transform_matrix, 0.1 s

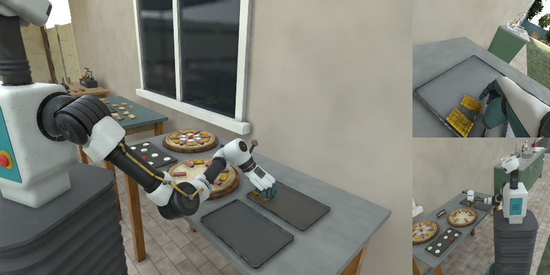R 435 -590 28, 24 -8 -97, -31 -95 0, 18, tips 15 23 125, 15 70 126, 6 43 74, -10 40 66, -21 39 60. Base. Camera -414 -672 585, 87 34 -36, 37 -93 0
matrix: 0.919 -0.309 0.243 0.435 -0.298 -0.951 -0.080 -0.590 0.256 0.001 -0.967 0.028; gripper: 0.018; thumb: 0.015 0.023 0.125; index: 0.015 0.070 0.126; middle: 0.006 0.043 0.074; ring: -0.010 0.040 0.066; little: -0.021 0.039 0.060
base: 0.000 0.000 0.000

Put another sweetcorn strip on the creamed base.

matrix: 0.919 -0.309 0.245 0.436 -0.299 -0.951 -0.081 -0.590 0.258 0.001 -0.966 0.019; gripper: 0.011; thumb: 0.015 0.029 0.125; index: 0.015 0.063 0.126; ring: -0.010 0.040 0.065
